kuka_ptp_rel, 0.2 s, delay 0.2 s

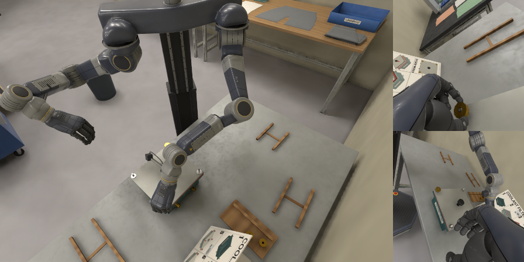R joints 107 70 -69 95 110 -109 -80, 267 -436 322, 0 -1 -100, 26 97 -1, 40, tips 15 19 124, 21 74 126, 4 74 125, -13 75 122, -28 76 109. L joints -14 57 -71 52 36 -50 29, 529 -191 125, 0 0 -100, -76 65 0, 12, tips 14 -28 124, 19 -66 125, 7 -44 70, -10 -40 63, -21 -40 57. Torso joints 753. Base. Camera 855 -88 916, -64 10 -76, 22 97 -5

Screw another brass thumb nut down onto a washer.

R: PTP_REL {A1 -0.15, A2 0.02, A3 -0.03, A4 -0.09, A5 -0.03, A6 0.06, A7 0.04}
R: GRIP(39.8)
L: PTP_REL {A1 -0.06, A2 0.04, A3 0.05, A4 -0.22, A5 0.14, A6 0.10, A7 -0.16}
L: GRIP(0.0)
L: SET_thumb({thumb_x -2.1, thumb_y -2.2, thumb_z -0.5})
L: SET_index({index_x 1.6, index_y 1.2, index_z -0.5})
